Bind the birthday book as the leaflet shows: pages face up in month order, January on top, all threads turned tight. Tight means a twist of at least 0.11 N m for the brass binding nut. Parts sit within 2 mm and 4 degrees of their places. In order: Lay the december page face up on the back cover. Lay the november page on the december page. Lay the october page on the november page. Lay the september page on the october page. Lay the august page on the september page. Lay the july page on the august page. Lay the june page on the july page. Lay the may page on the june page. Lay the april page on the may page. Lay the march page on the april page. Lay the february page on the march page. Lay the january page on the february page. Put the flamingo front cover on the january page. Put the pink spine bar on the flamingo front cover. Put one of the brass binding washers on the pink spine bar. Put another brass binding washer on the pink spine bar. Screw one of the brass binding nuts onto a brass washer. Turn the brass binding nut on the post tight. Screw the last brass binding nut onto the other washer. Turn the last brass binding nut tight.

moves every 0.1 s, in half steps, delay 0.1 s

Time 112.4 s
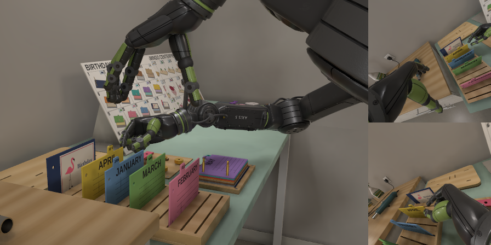C513 R468561462460534415409499542001t515535624i516559626m506543574r490540566l479539559e579557523 L489521391500600500596500471096t515512623i521394624m504394625r487393622l472396602e533498314

R502498499
hold
hold
hold
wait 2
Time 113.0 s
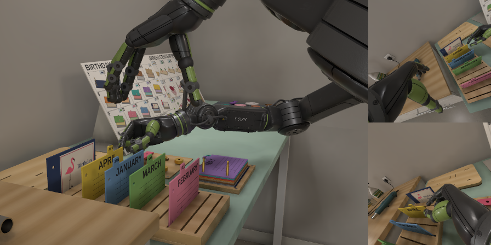C513 R468562461460534415409499542001t515535624i516559626m506543574r490540566l479539559e578558522 L489521391500600500596500471096t515512623i521394624m504394625r487393622l472396602e534498314

R504498503
hold
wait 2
R497500495502500499500
R493502488
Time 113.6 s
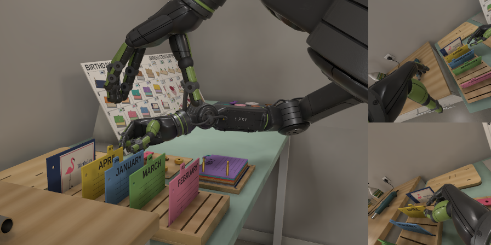C513 R468562462460534415409499542001t515535624i516559626m506543574r490540566l479539559e579558522 L489521391500600500596500471096t515512623i521394624m504394625r487393622l472396602e533498314

R494502485
R495504487
R496504489
R497502490t500505500i501494500
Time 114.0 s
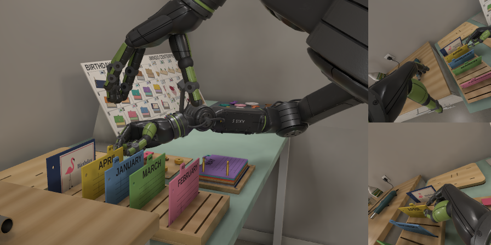C513 R466564458460535415409499542001t515535624i516559626m506543574r490540566l479539559e577559520 L489521391500600500596500471096t515512623i521394624m504394625r487393622l472396602e533498314

hold
Rt500505500i501493499
Rt500505500i500495499
Rt500505498i501493498
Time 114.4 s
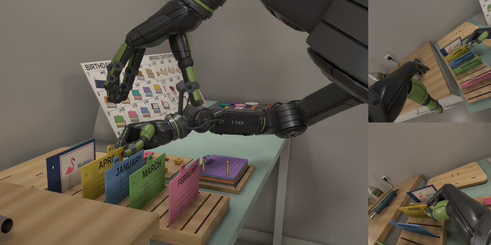C513 R465564457460534415409499542000t515538625i517554626m506543574r490540566l479539559e576559519 L489521391500600500596500471096t515512623i521394624m504394625r487393622l472396602e533498314

Rt501515494i502484494m500500497r500500498l500501498
Rt503523489i505475488r500500497l500500497
Rt503525488i505475487m500500497l501500497
R503494501t503525488i505474487m500500497r500500497l501500498
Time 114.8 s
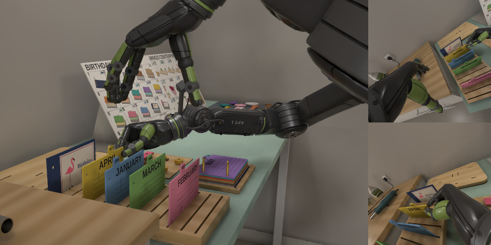C513 R465564457460535415409499542000t515540624i517552626m507543572r490540564l479539557e576559519 L489521391500600500596500471096t515512623i521394624m504394625r487393622l472396602e533498314

R503484501i505475488m500500497r500500497l501501498
R504472503t503525489m500500497l500500498
R505460509m500500497r500500497l500500498
R509452520
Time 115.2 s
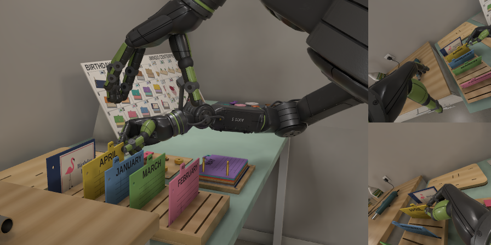C513 R466561458460535415409499542000t515540624i517552626m507543568r491540561l479540555e576558519 L489521391500600500596500471096t515512623i521394624m504394625r487393622l472396602e533498314

R520448544m500500497r499501497l500501498
R529446568e530468550
R537448590
R544452602m500501498r500501498l500501499
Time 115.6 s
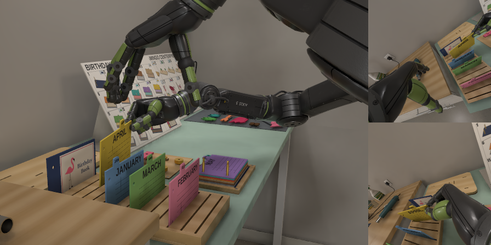C513 R470550469460535415409499542000t515540624i517552626m507543565r490541558l479541552e579553526 L489521391500600500596500471096t515512623i521394624m504394625r487393622l472396602e534498314

R547460611499500498500
R551474607496500493500
R552484581492500477500m500501499r500502499l500501499
R552496544486502459500
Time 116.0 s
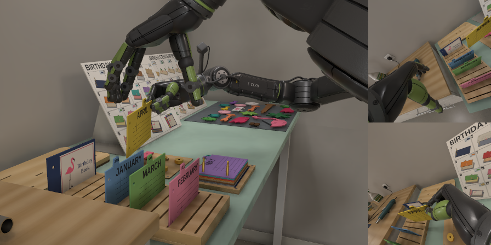C513 R481543492461535415410504543000t514540624i517552626m507544563r490542556l478542551e592544539 L489521391500600500596500471096t515512623i521394624m504394625r487393622l472396602e533498314

R549500521484504452500
R548506512482504448500
R546506508482502448500
R546506508482502448500
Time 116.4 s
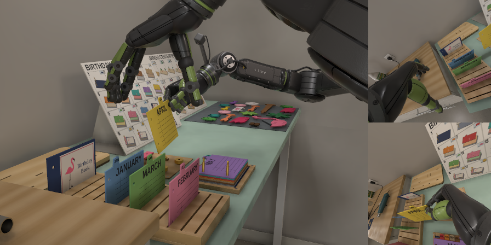C513 R491544496471536411420541543000t514540624i517552626m507545562r490543556l478542551e598537543 L489521391500600500596500471096t515512623i521394624m504394625r487393622l472396602e533498314

R545506511483504450500
R545510511483504450500
R544516509482502448500
R544520509482502448500
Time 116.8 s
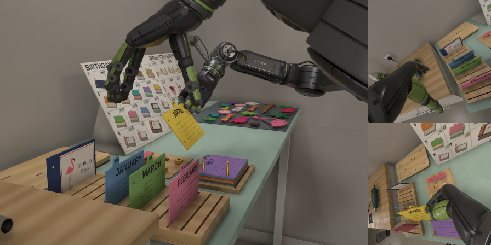C513 R502546498482532407443573537000t514540624i517552626m507545562r490543556l478542551e599533545 L489521391500600500596500471096t515512623i521394624m504394625r487393622l472396602e533498314

R546524508483502450500
R547528510485504449500
R547530510484504447500
R546530508483502450500
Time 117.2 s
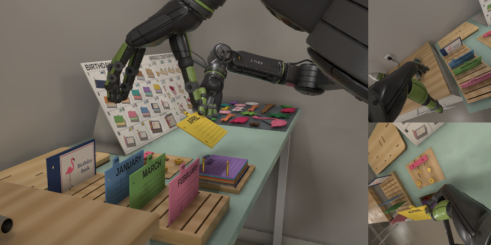C513 R510551500489526404472592528000t514540624i517552626m507545562r490543556l478542551e598532545 L489521391500600500596500471096t515512623i521394624m504394625r487393622l472396602e533498314

R543530508484502452500
R539526508485502458500
R532526505488502466500
R524526502491502473500t505525489
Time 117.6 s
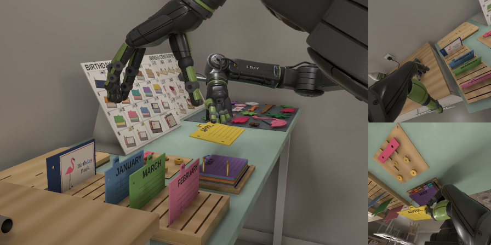C513 R520557502494516402507598516000t514540624i517552626m507545562r490543556l478542551e597533544 L489521391500600500596500471096t515512623i521394624m504394625r487393622l472396602e533498314

R514526501496500484500
R506524499
R502514499
R502506499
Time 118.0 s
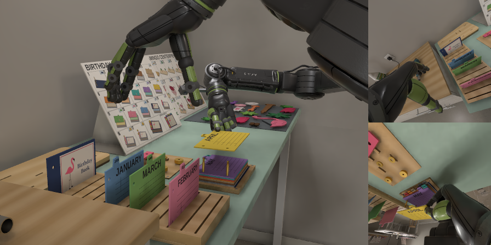C513 R523563503495513401520597512000t515540624i517552626m507545562r490543556l478542551e597535543 L489521391500600500596500471096t515512623i521394624m504394625r487393622l472396602e533498314

R502502499
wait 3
R502498499
hold
R501498497
hold
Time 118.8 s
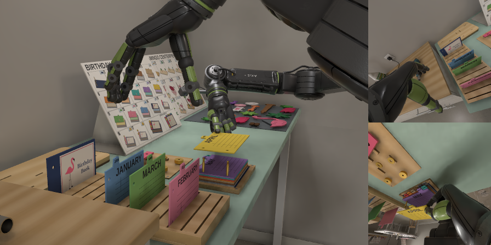C513 R523564503495513401520597512000t515540624i517552626m507545562r490543556l478542551e597536543 L489521391500600500596500471096t515512623i521394624m504394625r487393622l472396602e533498314

hold
hold
R503502498502498503500
R503506498504498507500
R503512498503498505500
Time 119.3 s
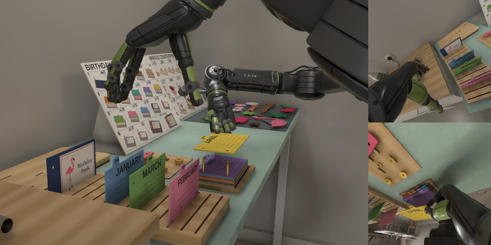C513 R523565502496513401519597512000t515540624i517552626m507545562r490543556l478542551e597536543 L489521391500600500596500471096t515512623i521394624m504394625r487393622l472396602e533498314

R502516499
R501518497
R502518499
R500520500
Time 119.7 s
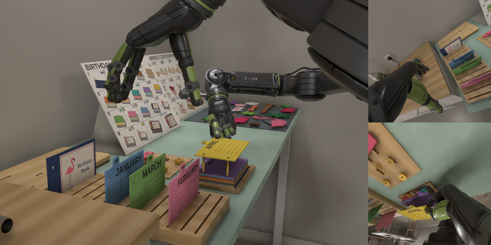C513 R523568502496515401517598514000t515540624i517552626m507545562r490543556l478542551e597537543 L489521391500600500596500471096t515512623i521394624m504394625r487393622l472396602e533498314

R500520500
R502518499501500502500
R503516498
R503510496
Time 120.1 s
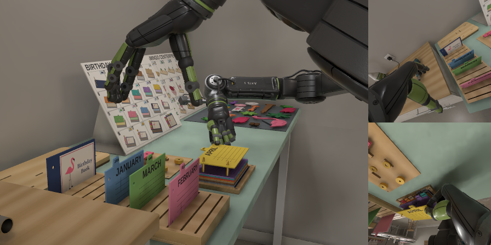C513 R523573502497515401517598514000t515540624i517552626m507545562r490543556l478542551e597539543 L489521391500600500596500471096t515512623i521394624m504394625r487393622l472396602e533498314

hold
R502498499
R502498499
Rt506525489
hold
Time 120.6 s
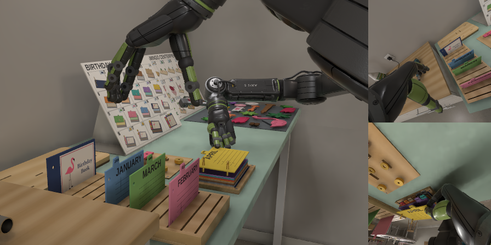C513 R523575502496515401516598514000t515540624i517552626m507545562r490543556l478542551e598539543 L489521391500600500596500471096t515512623i521394624m504394625r487393622l472396602e533498314

hold
R502496499503500498500
R501494497507500496500
R501490497510500494500
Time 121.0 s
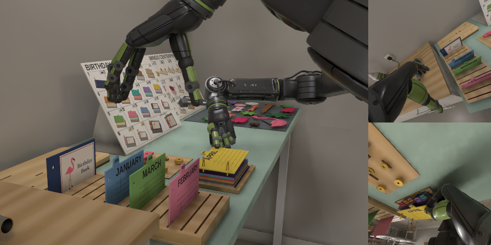C513 R523574502496517401517597516000t515540624i517552626m507545562r490543556l478542551e597539543 L489521391500600500596500471096t515512623i521394624m504394625r487393622l472396602e533498314

R501490497513500495500
R501492497511500496500
R501494497509500495500t504519492i503481491
Rt501507498i501493498
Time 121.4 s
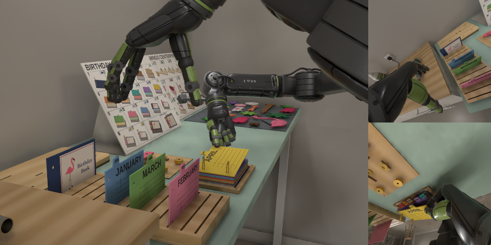C513 R523574502497525403521595524000t515540624i517552626m507545562r490543556l478542551e596537543 L489521391500600500596500471096t515512623i521394624m504394625r487393622l472396602e533498314

Rt500499500i499501500
Rt499497500i498503500
Rt500495500i498508501
Ri499508501
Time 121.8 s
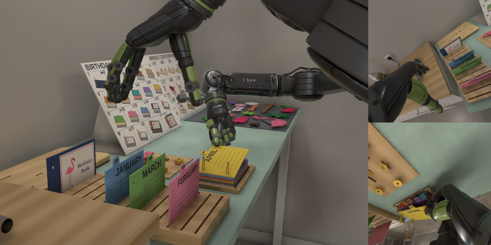C513 R523573502497526403522594525000t515537625i517552626m507545562r490543556l478542551e595537543 L489521391500600500596500471096t515512623i521394624m504394625r487393622l472396602e533498314

Ri499509501
Rt500501500i499506501
Ri499504500
hold
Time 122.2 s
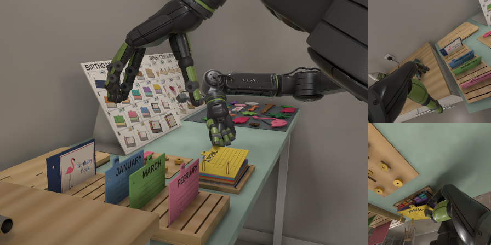C513 R523573502497526403522594525001t515535624i516557627m507545562r490543556l478542551e595537543 L489521391500600500596500471096t515512623i521394624m504394625r487393622l472396602e533498314

Ri500503500
hold
Ri499504500
Ri499504500
Ri499504500
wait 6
R503498501504500500500
R502498503508500498500
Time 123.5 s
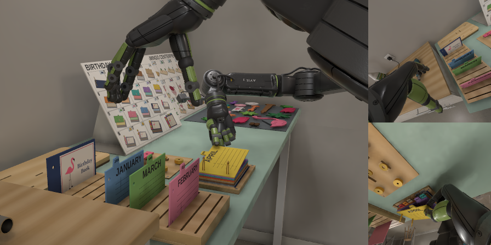C513 R523573502497526403522594525000t515536624i516555627m507545562r490543556l478542551e595537543 L489521391500600500596500471096t515512623i521394624m504394625r487393622l472396602e533498314

R504498507513500495500
R503498510518500492500
R507492517518500495500
R510482522511500496500e498476505
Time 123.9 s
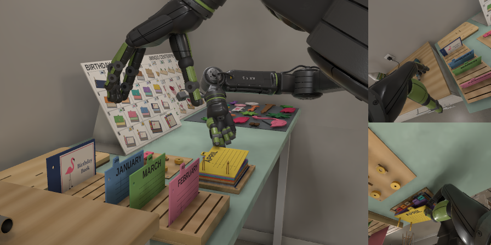C513 R523574504499535406525591533000t515536624i516555627m507545562r490543556l478542551e594535543 L489521391500600500596500471096t515512623i521394624m504394625r487393622l472396602e533498314

R510460522e501474506
R505442513502498503500i499504499m500499505r500499502l500499501
R494438494504496519500t500499500m500499506r500498506l501497503
R484444472507492533500i500502499m500500506r500498504l501498506
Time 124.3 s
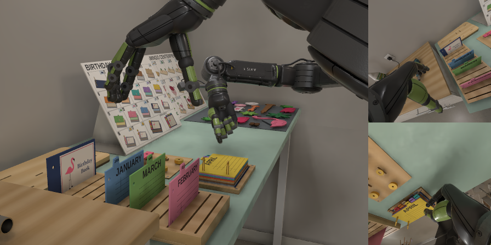C513 R525566508499540408526589538000t515536624i516557627m507545563r490543556l478542551e595530544 L489521391500600500596500471096t515512623i521394624m504394625r487393622l472396602e533498314

R479456459508490543500m500500502r500498507l501499504
R476468454509490548500m500500502l500500502
R475474452508490551500m500500502r500499505l500500502
R474478450508490551500r500500502
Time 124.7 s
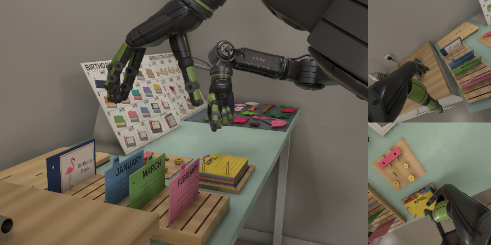C513 R521558501494544410501590544001t515535624i516559626m507544569r490540563l479540556e598528545 L489521391500600500596500471096t515512623i521394624m504394625r487393622l472396602e533498314

R472482451511490551500m500500502
R473488453510490550500m500500502l500500502
R475494452508490551500
R475498452508490551500m500500502
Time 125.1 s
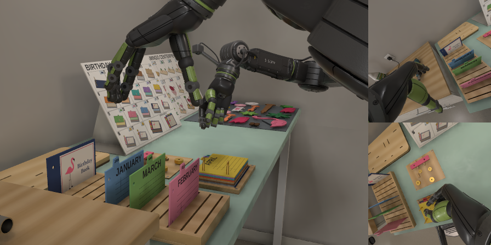C513 R513554490482547413460577550001t515535624i516559626m507544572r490540566l478540558e601530546 L489521391500600500596500471096t515512623i521394624m504394625r487393622l472396602e533498314

R475500452510490550500l501499501
R475502452510490550500
R475502452508490551500m500499501
R474502450508490551500
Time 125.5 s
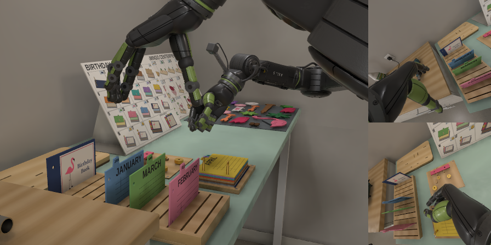C513 R507554479472545415431553550001t515535624i516559626m507544574r490540566l479539560e603535545 L489521391500600500596500471096t515512623i521394624m504394625r487393622l472396602e533498314

R472502451511490551500
R472504451510490550500
R470512443508490546500
R468520435506492540500
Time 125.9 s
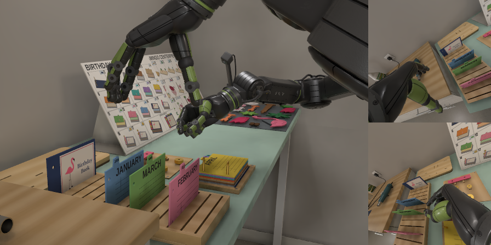C513 R500554469464539415413519546001t515535624i516559626m507543574r490540566l479539560e601544542 L489521391500600500596500471096t515512623i521394624m504394625r487393622l472396602e533498314

R470528434504496528500
R475532443e467554454
R481526458499500503500
R490516474
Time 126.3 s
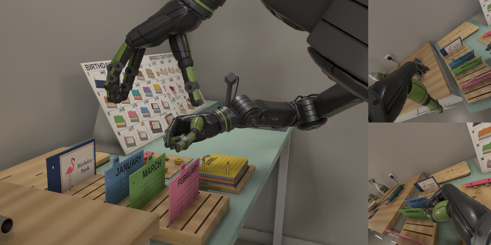C513 R494560455460534415409499542001t515535624i516559626m507543574r490540566l479539560e594558532 L489521391500600500596500471096t515512623i521394624m504394625r487393622l472396602e533498314

R496508489
R499502498e501512490
hold
hold
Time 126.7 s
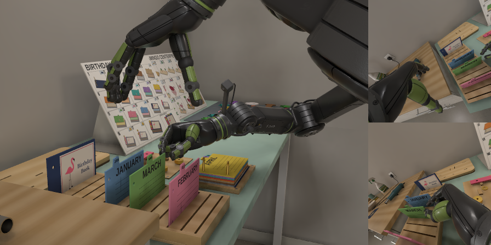C513 R492563452460534415409499542001t515535624i516559626m507543574r490540566l479539560e592561529 L489521391500600500596500471096t515512623i521394624m504394625r487393622l472396602e533498314

hold
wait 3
R504496503
hold
hold
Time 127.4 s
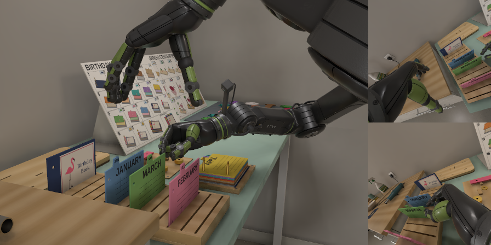C513 R492563452460534415409500542001t515535624i516559626m507543574r490540566l479539560e592561528 L489521391500600500596500471096t515512623i521394624m504394625r487393622l472396602e533498314

hold
R499500494
R497502486501500502500
R496504484
R494504485
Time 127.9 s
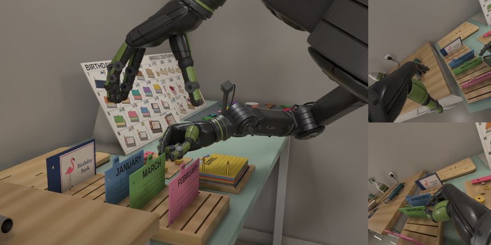C513 R491563450460534415409499542001t515535624i516559626m507543574r490540566l479539560e591562527 L489521391500600500596500471096t515512623i521394624m504394625r487393622l472396602e533498314

R496504489
R498502492t500505500i501494500
R500500496
Rt500505500i501493499
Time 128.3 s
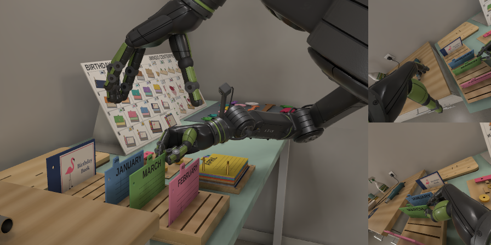C513 R490564448460534415409499542000t515537624i516556626m507543574r490540566l479539560e590564525 L489521391500600500596500471096t515512623i521394624m504394625r487393622l472396602e533498314

Rt500503500i500496499
R503498501t501509497i502489496m500500499r500500499l500500499
Rt502518492i503480491m500500497r500500497l500500497
R503496501t503525488i505474487
R503486501m500500497r500500497l501500497
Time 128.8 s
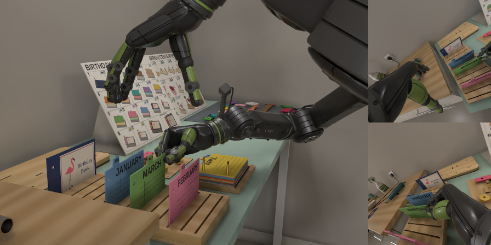C513 R490564447460534415409499542000t515540624i518552626m507543573r490540565l479539559e589564525 L489521391500600500596500471096t515512623i521394624m504394625r487393622l472396602e533498314

R504472503m500500497r500500497l501501497
R505460509t503525489m500500497
R508452518m500500497r500500497l500500498
R519448542m500500497r500500497l500500498
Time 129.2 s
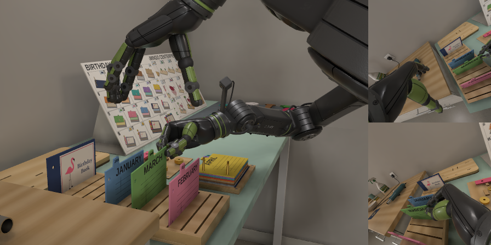C513 R490559448460534415409499542000t515540624i517552625m507543569r491540561l479540555e589562526 L489521391500600500596500471096t515512623i521394624m504394625r487393622l472396602e533498314

R529448568
R538450591t505525489m500500497r499501498l500501498
R542452603
R546460610499500498500
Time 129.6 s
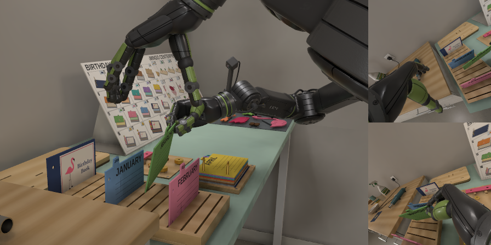C513 R496549462460534415409499542000t513541624i517552625m507544566r490540558l479540553e596551537 L489521391500600500596500471096t515512623i521394624m504394625r487393622l472396602e533498314

R547472609498500492500t506524489m500501498r500501499l500501499
R540486583492500477500
R529496555486502459500
R523502533483504450500t507524489i505476488m500501499r500502499
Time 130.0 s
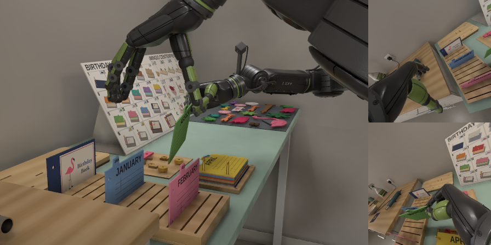C513 R505543484462535414410507543000t513541624i517552625m507544563r490541557l478541551e613533548 L490521391500600500596500471096t515512623i521394624m504394625r487393622l472396602e533498314

R521504520482504448500
R520506519482504448500
R520506519483502450500
R521508520483502450500
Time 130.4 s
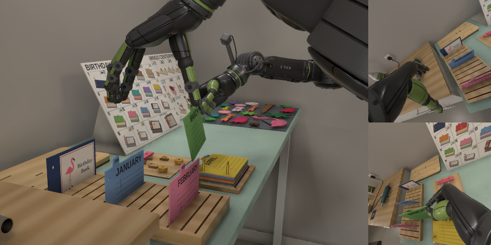C513 R510544490472536411422546543000t513541624i517552625m507545562r490543556l478541551e613528549 L489521391500600500596500471096t515512623i521394624m504394625r487393622l472396602e533498314

R521510520482504448500e478488498
R520514519483504450500
R520520519483502450500
R520526519483502450500
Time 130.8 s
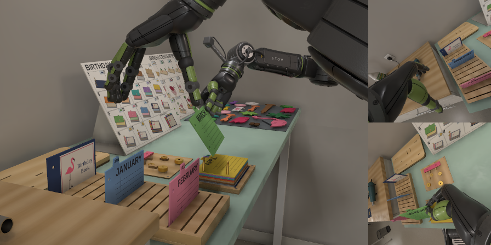C513 R514547494483532407446576536000t513541624i517552625m507545562r490543556l478541551e610526549 L489521391500600500596500471096t515512623i521394624m504394625r487393622l472396602e533498314

R521528520485504449500
R520528519485504449500
R520528519483504450500
R519528517484502452500
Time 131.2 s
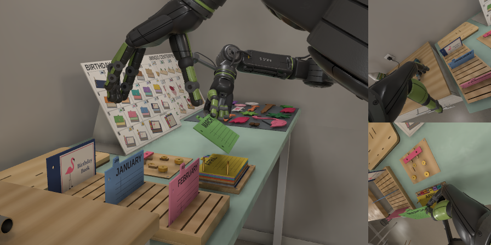C513 R519553499491524403481595526000t513541624i517552625m507545562r490543556l478541551e604527547 L489521391500600500596500471096t515512623i521394624m504394625r487393622l472396602e533498314

R519526517484502456500
R516526512488502466500t508525489i505476489
R512528509492502474500
R507526505497500486500
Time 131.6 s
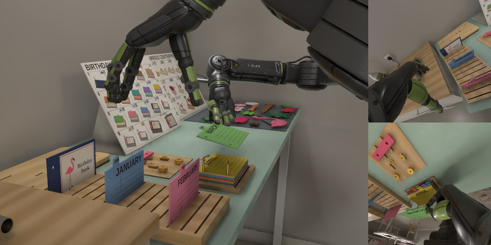C513 R522559502495515401513598514000t514541624i517552626m507545562r490543556l478541551e599529545 L489521391500600500596500471096t515512623i521394624m504394625r487393622l472396602e533498314

R504522500
R502514499
R502506499500500500500
R502502499
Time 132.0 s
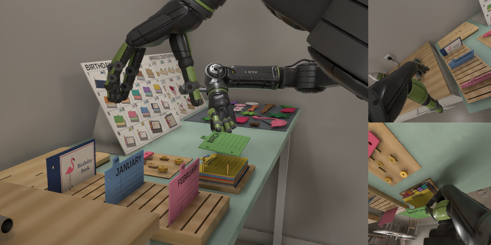C513 R523563503496513401519597512000t514540624i517552626m507545562r490543556l478541551e597531545 L489521391500600500596500471096t515512623i521394624m504394625r487393622l472396602e533498314

hold
hold
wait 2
R501498497
hold
